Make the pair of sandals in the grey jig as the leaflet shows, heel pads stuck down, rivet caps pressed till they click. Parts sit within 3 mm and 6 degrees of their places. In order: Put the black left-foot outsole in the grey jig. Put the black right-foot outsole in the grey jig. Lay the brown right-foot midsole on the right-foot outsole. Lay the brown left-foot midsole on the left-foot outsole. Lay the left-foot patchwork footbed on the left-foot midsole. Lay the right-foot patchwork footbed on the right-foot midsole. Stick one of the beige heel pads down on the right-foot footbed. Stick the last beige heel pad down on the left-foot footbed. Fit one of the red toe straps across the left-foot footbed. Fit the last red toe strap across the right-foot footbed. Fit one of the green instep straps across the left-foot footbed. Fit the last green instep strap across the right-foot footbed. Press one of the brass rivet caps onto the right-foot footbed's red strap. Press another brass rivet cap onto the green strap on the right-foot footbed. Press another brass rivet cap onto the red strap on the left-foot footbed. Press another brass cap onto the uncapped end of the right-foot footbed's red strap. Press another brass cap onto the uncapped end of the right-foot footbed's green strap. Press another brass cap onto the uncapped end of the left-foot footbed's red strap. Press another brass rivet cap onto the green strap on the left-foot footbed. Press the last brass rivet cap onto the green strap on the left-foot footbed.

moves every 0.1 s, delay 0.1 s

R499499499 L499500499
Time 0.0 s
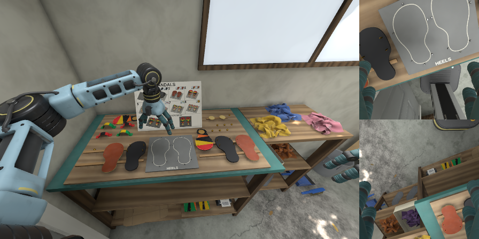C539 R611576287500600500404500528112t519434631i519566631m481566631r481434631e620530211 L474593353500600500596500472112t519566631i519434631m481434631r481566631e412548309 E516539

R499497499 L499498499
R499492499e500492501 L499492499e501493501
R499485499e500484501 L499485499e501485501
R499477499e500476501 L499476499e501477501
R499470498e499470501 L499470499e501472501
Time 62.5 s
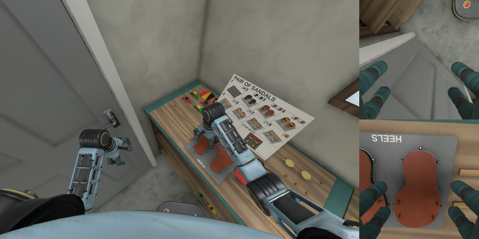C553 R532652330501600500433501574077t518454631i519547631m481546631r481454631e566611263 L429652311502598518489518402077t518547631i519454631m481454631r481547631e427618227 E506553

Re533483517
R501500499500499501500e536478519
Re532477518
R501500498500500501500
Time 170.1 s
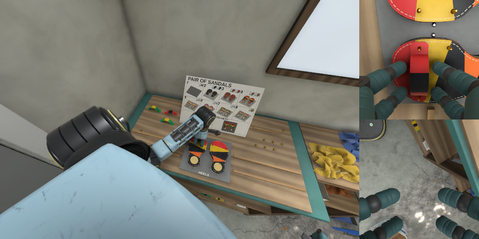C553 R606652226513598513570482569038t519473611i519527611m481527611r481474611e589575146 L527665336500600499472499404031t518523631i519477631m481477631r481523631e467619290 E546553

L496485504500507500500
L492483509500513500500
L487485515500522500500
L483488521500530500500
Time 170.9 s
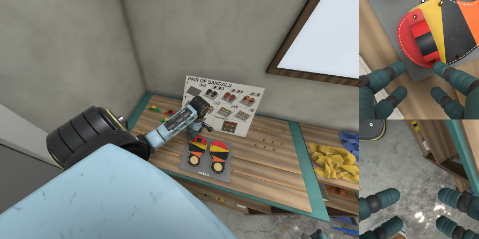C553 R606652226513598513570482569038t519473611i519527611m481527611r481474611e589575146 L520658346500600500430500428031t518524631i519477631m481477631r481523631e460617299 E546553

L474498532500546500500
L475498533500547500500
L475499533500547500500
L475499533499547500500
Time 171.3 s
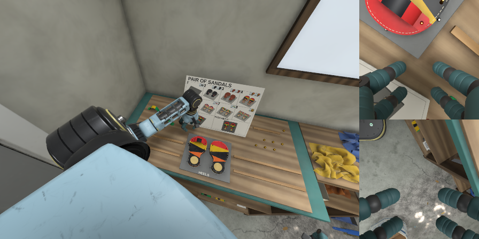C553 R606652226513598513570482569038t519473611i519527611m481527611r481474611e590575146 L511657357499600500402500478031t518524631i519477631m481477631r481523631e451610311 E546553

L474499532500547500500
L474499532500546500500
L474499532500547500500
L474499532500547500500
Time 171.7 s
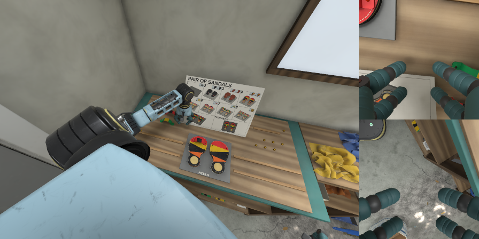C553 R606652226513598513570482569038t519473611i519527611m481527611r481474611e590575146 L504657366499600500403500523031t518524631i519477631m481477631r481523631e446605317 E546553

L475499533500547499500
L475499532500547499500
L475499532500547500500
L475499532500547500500
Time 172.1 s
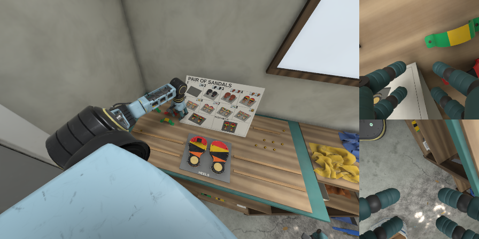C553 R606652226513598513570482569038t519473611i519527611m481527611r481474611e590575146 L496658377500600499427500568031t518524631i519477631m481477631r481523631e442599323 E546553

L475500532501546500500
L475501531501546500500
L476501530501543500500
L479502527501539500500
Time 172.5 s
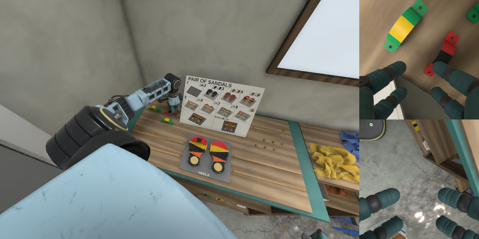C553 R606652226513598513570482569038t519473611i519527611m481527611r481474611e590575146 L488658388500600499475501597031t518524631i519477631m481477631r481523631e442592328 E546553

L484505519500529500500
L489507512501519500500
L494506505501510500500
L497503502501505500500
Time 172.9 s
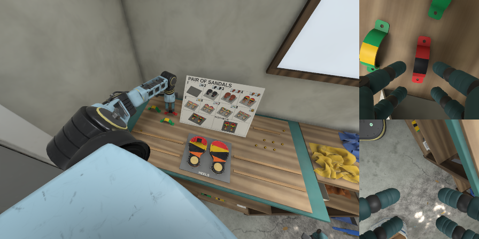C553 R606652226513598512570482569038t519473611i519527611m481527611r481474611e590575146 L484660393500600499502501600031t518524631i519477631m481477631r481523631e443590330 E546553

L499501500
hold
hold
hold
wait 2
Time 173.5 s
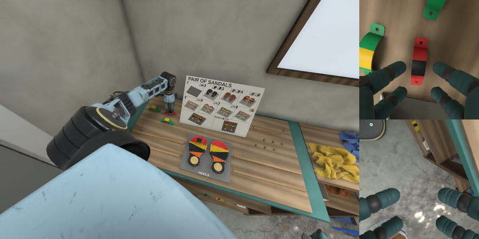C553 R606652226513598512570482569038t519473611i519527611m481527611r481474611e590575146 L484660394500600500503500600031t518524631i519477631m481477631r481523631e444590330 E546553

hold
L500499498
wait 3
L499502499500502500500
L499506499500505499500
L500513499500508499500
L500520499500509499500
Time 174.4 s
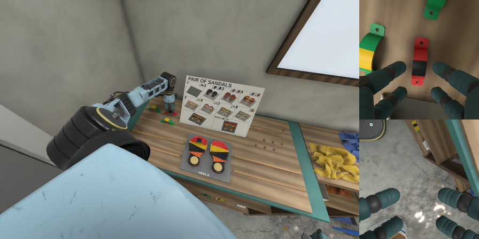C553 R606652226513598512570482569038t519473611i519527611m481527611r481474611e590575146 L484662394500600500506500600031t518524631i519477631m481477631r481523631e444591330 E546553

L500522499
L500520498
L500515499
L499511499
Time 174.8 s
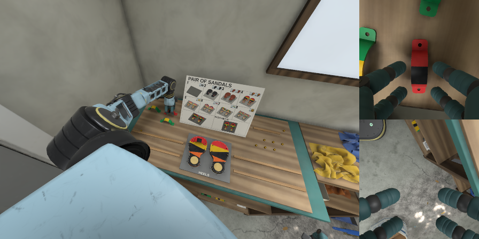C553 R606652226513598512570482569038t519473611i519527611m481527611r481474611e590575146 L484668393501600499513501599031t518524631i519477631m481477631r481523631e447592330 E546553

hold
hold
hold
hold
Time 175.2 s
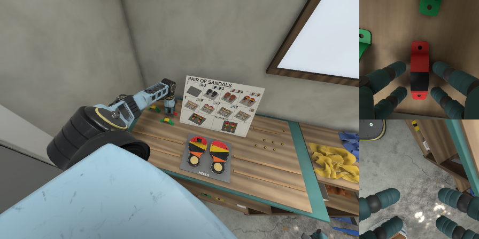C553 R606652226513598512570482569038t519473611i519527611m481527611r481474611e590575146 L484671393501600500513500599031t518524631i519477631m481477631r481523631e448593329 E546553

hold
Lt500495500i500505500m500505500r500495500
hold
Lm500505500r500495500
Lt500499500i500501500m500502500r500498500
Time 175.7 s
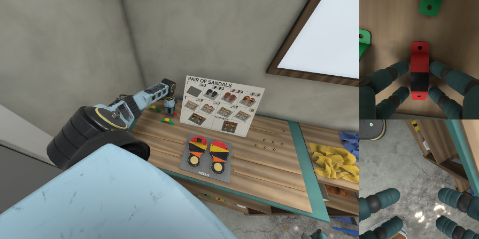C553 R606652226513598512570482569038t519473611i519527611m481527611r481474611e590575146 L484671393501600500513500599023t518519631i519480631m481480631r481520631e448593329 E546553

Lt500497499i500504499m500504499r500496499
Lm500504499r500496499
L500498499
L500495499
L500491499
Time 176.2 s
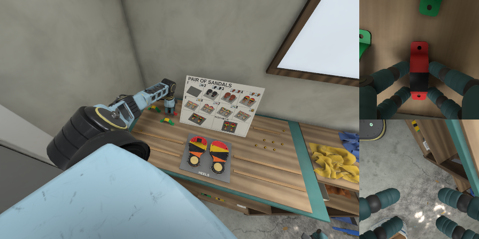C553 R606652226513598512570482569038t519473611i519527611m481527611r481474611e590575146 L484671393501600500513500599020t518518630i519482631m481482631r481518631e448593329 E546553

L499486498
L499480493
L498474484500501500500
L498471472
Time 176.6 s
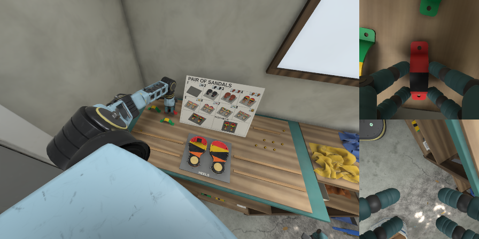C553 R606652226513598512570482569038t519473611i519527611m481527611r481474611e590575146 L484666393500600500513500599020t518518630i519482631m481482631r481518631e443592329 E546553

L498472458e458492487
L499476447500501500500e456490484
L500480439499502500500
L503485436
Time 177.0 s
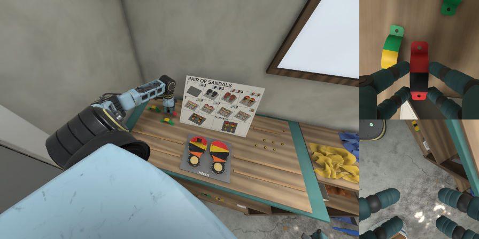C553 R606652226513598512570482569038t519473611i519527611m481527611r481474611e590575146 L484658380500600502514498599020t518518630i519482631m481482631r481518631e429588324 E546553

L506489434498502500500
L512492435498502500500
L517495436498503500500
L524497439
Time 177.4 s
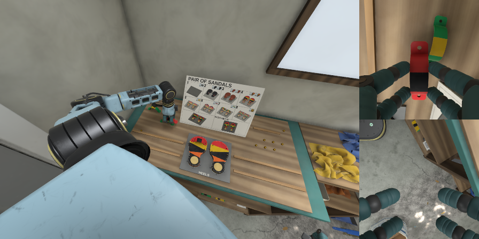C553 R606652226513598512570482569038t519473611i519527611m481527611r481474611e590575146 L486654360500600501516499599020t518518630i519482631m481482631r481518631e421585321 E546553

L532499443499503499500e508519492
L540499449
L547499456499502499500
L553499464499502500500
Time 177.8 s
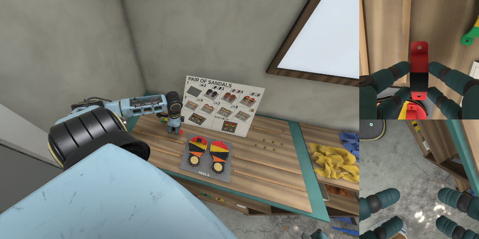C553 R606652226513598512570482569038t519473611i519527611m481527611r481474611e590575146 L496654343500600501519499598020t518518630i519482631m481482631r481518631e425592319 E546553

L557499471499503500500
L561499477
L562499481500503499500
L563499485
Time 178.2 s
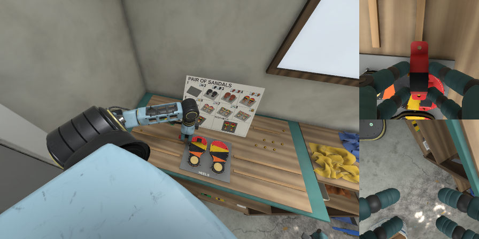C553 R606652226513598512570482569038t519473611i519527611m481527611r481474611e590575146 L514654334500600500521500598020t518518630i519482631m481482631r481518631e442602319 E546553

L563500487500502499500
L564501489501502499500e564512495
L563502490501502499500e564507493
L562505490501502499500
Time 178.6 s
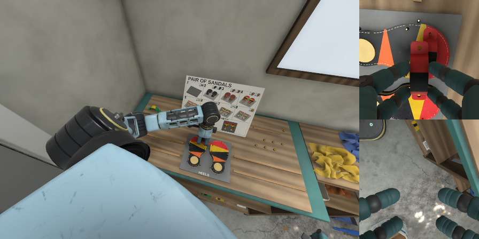C553 R606652226513598512570482569038t519473611i519527611m481527611r481474611e590575146 L535654330500600500523500597020t518518630i519482631m481482631r481518631e462606318 E546553

L558508490500502499500
L547511492500502499500
L531514495
L516513497
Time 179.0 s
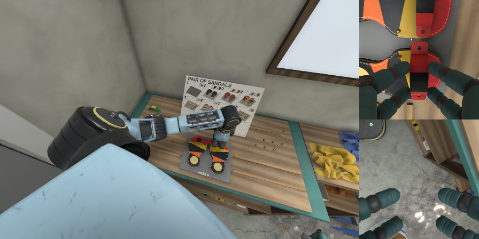C553 R606652226513598513570482569038t519473611i519527611m481527611r481474611e589575146 L552657328500600499526501597020t518518630i519482631m481482631r481518631e478606316 E546553

hold
hold
L499502500
hold
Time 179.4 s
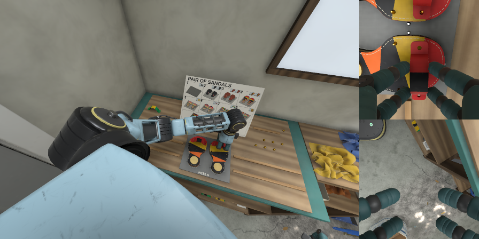C553 R606652226513598513570482569038t519473611i519527611m481527611r481474611e589575146 L555660327500600500526500597020t518518630i519482631m481482631r481518631e479606315 E546553

hold
hold
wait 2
L498499501
hold
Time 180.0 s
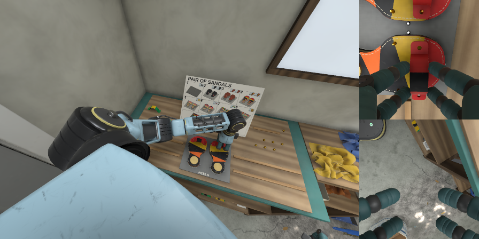C553 R606652226513598513570482569038t519473611i519527611m481527611r481474611e589575146 L555660327500600500526500597020t518518630i519482631m481482631r481518631e479606315 E546553

L498499501
hold
L498500500
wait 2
L499502501
L500505501500501500500
L500507501
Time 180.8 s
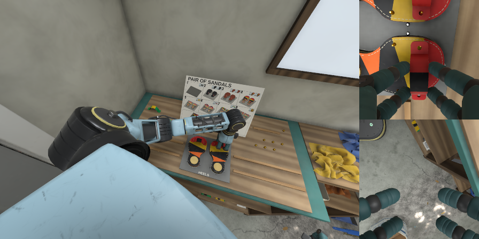C553 R606652226513598513570482569038t519473611i519527611m481527611r481474611e589575146 L555661328500600500526500597020t518518630i519482631m481482631r481518631e479606315 E546553

L499507500
L499506500500500499500
L499506500
L499506500
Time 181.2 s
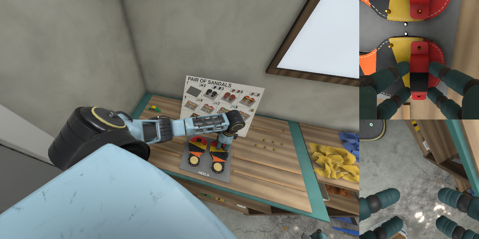C553 R606652226513598513570482569038t519473611i519527611m481527611r481474611e589575146 L555663328500600500527500596020t518518630i519482631m481482631r481518631e479606315 E546553

L499506500
hold
hold
hold
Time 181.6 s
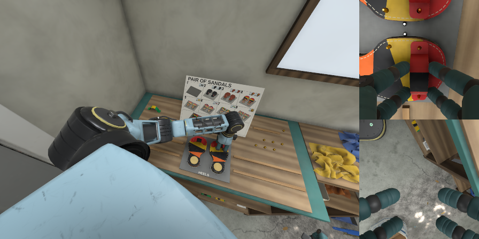C553 R606652226513598513570482569038t519473611i519527611m481527611r481474611e589575146 L555665328501600500526500596020t518518630i519482631m481482631r481518631e479606314 E546553

hold
Lt500499500i500502499m500502499r500498499
Lt500499500i500499500m500499500r500499500
Lt500502500i500498500m500498500r500502500
Lt500504500i500496500m500496500r500504500
Lt500504500r500504500
Li500497500m500497500r500504500
Lt500502500m500498500
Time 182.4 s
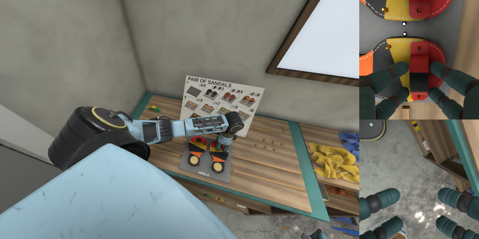C553 R606652226513598513570482569038t519473611i519527611m481527611r481474611e589575146 L555665328501600500526500596027t518521631i519479631m481479631r481521631e479606314 E546553

Li500498500m500498500
L498497500r500501500
L498493500
L496487501500497500500
L491483504500491500500
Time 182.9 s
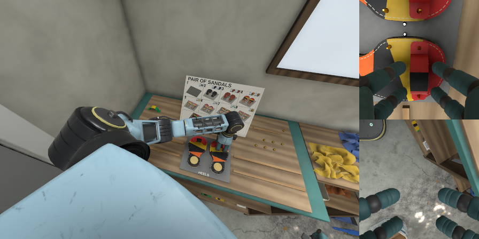C553 R606652226513598513570482569038t519473611i519527611m481527611r481474611e589575146 L555664328501600500526500596031t518523631i519476631m481476631r481523631e479606315 E546553

L483481509500483500500
L475483515500474500500
L468486519499466500500
L463489522499460500500
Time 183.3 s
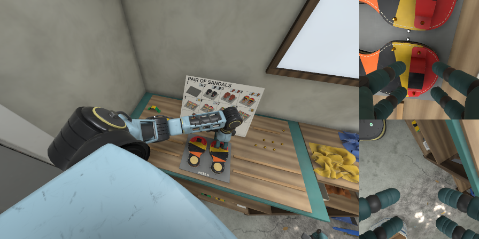C553 R606652226513598513570482569038t519473611i519527611m481527611r481474611e589575146 L550658331501600500507500600031t518523631i519476631m481476631r481523631e473607316 E546553

L461492523500457500500e472508495
L459494524500455500500
L459496524500455501500
L459497524500455501500
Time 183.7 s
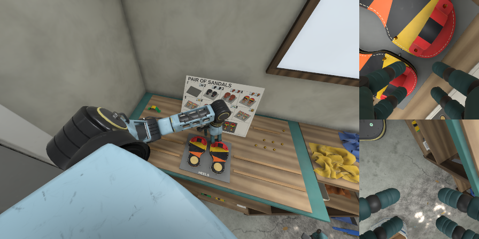C553 R606652226513598513570482569038t519473611i519527611m481527611r481474611e589575146 L538656338502600500461501592031t518523631i519476631m481476631r481523631e464609314 E546553

L459497524500455501500
L459498524500455500500
L459498524500454500500
L458499525500454500500
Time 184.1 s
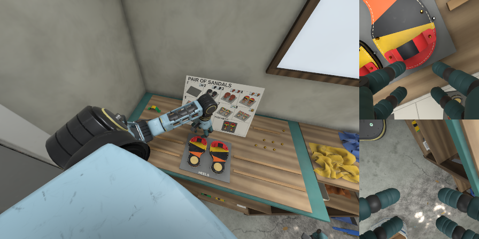C553 R606652226513598513570482569038t519473611i519527611m481527611r481474611e589575146 L526655346502600500421501562031t518523631i519476631m481476631r481523631e456611311 E546553

L458499525500455501500e486505488
L459500524500455501500
L459500524500455501500
L459500524500455501500
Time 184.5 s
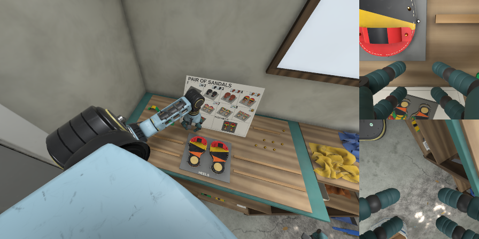C553 R606652226513598513570482569038t519473611i519527611m481527611r481474611e590575146 L513655354501600501401501516031t518523631i519476631m481476631r481523631e451612308 E546553

L459500524500455501500
L459500524500454500500
L459501524500454500500
L459500524500455500500
